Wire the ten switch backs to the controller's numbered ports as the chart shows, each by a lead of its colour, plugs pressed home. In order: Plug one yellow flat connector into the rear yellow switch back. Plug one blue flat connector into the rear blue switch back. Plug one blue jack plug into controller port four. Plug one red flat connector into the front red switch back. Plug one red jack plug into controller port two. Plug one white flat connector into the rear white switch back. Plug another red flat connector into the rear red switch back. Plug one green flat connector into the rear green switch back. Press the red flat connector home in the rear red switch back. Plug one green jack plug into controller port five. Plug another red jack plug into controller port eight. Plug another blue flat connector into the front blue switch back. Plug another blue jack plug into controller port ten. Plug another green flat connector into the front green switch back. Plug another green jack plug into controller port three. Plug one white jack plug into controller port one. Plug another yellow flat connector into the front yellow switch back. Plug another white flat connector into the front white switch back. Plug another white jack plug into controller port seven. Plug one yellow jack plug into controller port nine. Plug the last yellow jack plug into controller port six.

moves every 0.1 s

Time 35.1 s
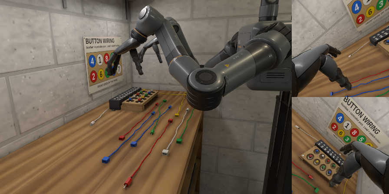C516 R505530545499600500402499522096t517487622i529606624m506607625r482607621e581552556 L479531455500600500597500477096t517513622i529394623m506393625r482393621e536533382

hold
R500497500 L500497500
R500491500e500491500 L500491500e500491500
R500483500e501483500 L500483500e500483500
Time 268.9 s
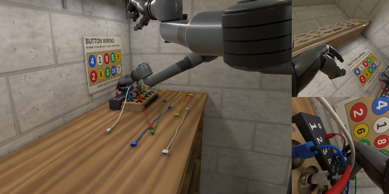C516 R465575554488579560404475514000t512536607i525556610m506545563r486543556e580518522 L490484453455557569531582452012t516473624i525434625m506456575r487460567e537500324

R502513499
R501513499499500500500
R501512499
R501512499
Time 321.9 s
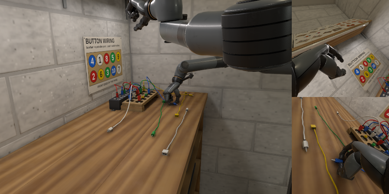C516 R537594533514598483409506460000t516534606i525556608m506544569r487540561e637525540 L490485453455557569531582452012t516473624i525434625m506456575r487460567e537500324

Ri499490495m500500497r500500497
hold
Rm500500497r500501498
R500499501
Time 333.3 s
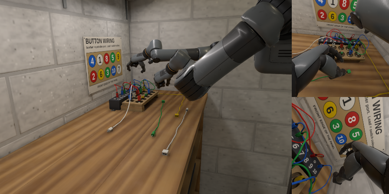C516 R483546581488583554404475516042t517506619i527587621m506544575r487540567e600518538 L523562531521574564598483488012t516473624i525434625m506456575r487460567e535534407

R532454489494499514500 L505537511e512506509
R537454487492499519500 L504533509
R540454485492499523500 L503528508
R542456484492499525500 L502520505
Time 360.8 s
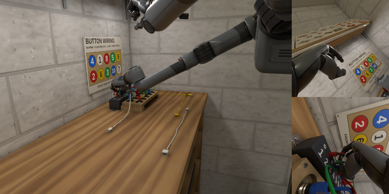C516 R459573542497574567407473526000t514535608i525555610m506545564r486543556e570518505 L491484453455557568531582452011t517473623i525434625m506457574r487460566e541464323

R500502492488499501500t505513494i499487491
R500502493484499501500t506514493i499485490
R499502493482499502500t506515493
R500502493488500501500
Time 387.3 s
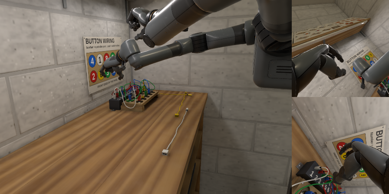C516 R454545517497581559406478526043t517506619i527586620m506544575r487541567e564505513 L490492453455557568532582452011t517473623i525434625m506457574r487460566e541474323

R500483500e500482500 L500482500e500481500
R500483500e500482500 L500483500e500482500
R500483500e500482500 L500483500e499482500
R500487500e500483499 L500487500e498482500
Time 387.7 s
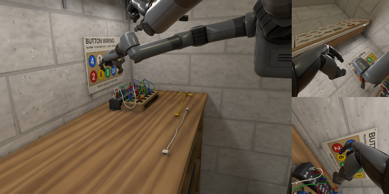C516 R454538517497581559406478526043t517506619i527586620m506544575r487541567e564497513 L490485453455557568531582452011t517473623i525434625m506457574r487460566e541466323

L500494500
R500499500
L500501500
hold
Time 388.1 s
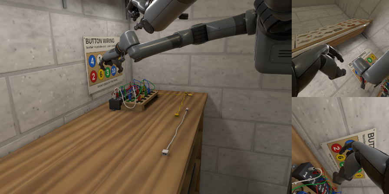C516 R454538517497581559406478526043t517506619i527586620m506544575r487541567e564495513 L490484452455557568532582452011t517473623i525434625m506457574r487460566e541464323

hold
R501499500
Rt500498502i500503503
Rt500492504i501510505
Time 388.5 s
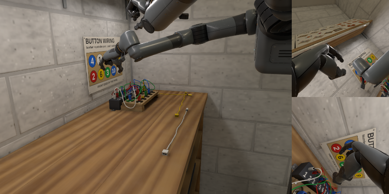C516 R454537517497581559406478526044t517506619i527588621m506544575r487541567e564495513 L490484452455557568531582452011t517473623i525434625m506457574r487460566e541464323

Rt500486504i501515504
Rt500485501i501512501
Rt500490499i501507499
Rt500495499
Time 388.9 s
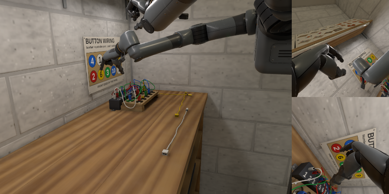C516 R454537517497581559406478526070t517488622i529605624m506544575r487541567e564495513 L490484452455557568532582452011t517473623i525434625m506457574r487460566e541464323

hold
hold
hold
R506500499497500501500t500504501i499495501
R514501497494500502500t500510502i499490501
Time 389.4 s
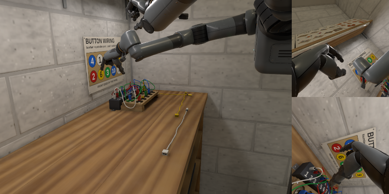C516 R456538516496583556406478527066t517490623i529601625m506544575r487541567e565495514 L490484452455557568532582453011t517473623i525434625m506457574r487460566e541464323

R526503496489499503500t500510502i499489501
R536504494485499505500t500512501i499488500
R548505492480500506500t500511500i499489500e541511544
R556506490476500507500t500509500i499489500e552513545
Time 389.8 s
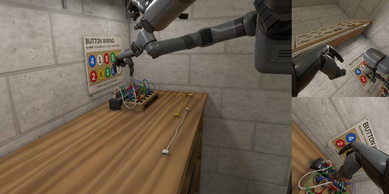C516 R473540512489593534408478531044t517505624i527586625m506544575r487541567e578499530 L490484453455557568532582452011t517473623i525434625m506457574r487460566e541464323

R559506489475501506500t500509500i499489500e558515540
R560507489474501505500t500510500i499489500e560514533
R560509489474501504500i499488500e563512527
R559512489474502504500t500507500i499489500e565508521
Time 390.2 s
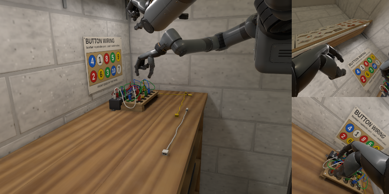C516 R499544506481598497410484540026t517515624i526571625m506544575r487541567e604505545 L490484453455557569531582452011t517473623i525434625m506457574r487460566e541464323

R556516489474502503500t500507500i499494500
R555521489473501501500t500508500i500497500
R551529490473501499500t500501499i500497499
R547535491473501498500t500508498i499490497m500500498r500500498
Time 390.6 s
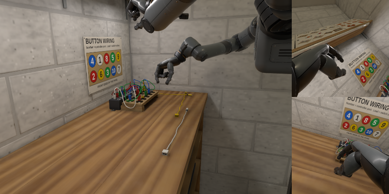C516 R522553500479589460411499546017t517521624i525565625m506544575r487541567e632507549 L491484453455557569531582452011t517473623i525434625m506457574r487460566e541463323

R540540492476501498500t500505500i500500499m500500499r500499500e545497497
R535543494479501498500t501507499i500496499r500500499
R529543495484500498500t501512497i499491497m500500497r500500497
R524540495490500498500t500501500i500502501m500500501r500500501
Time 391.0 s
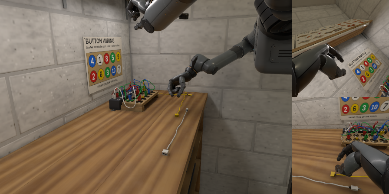C516 R536570496481575437412515545001t518532622i524557622m506544573r487540564e648507547 L490484453455557568531582452011t517473623i525434625m506457574r487460566e541464323

R518534495495500499500t499496501i500507502r500500502
R513527496t499494502r500500502
R509518497
R506511499
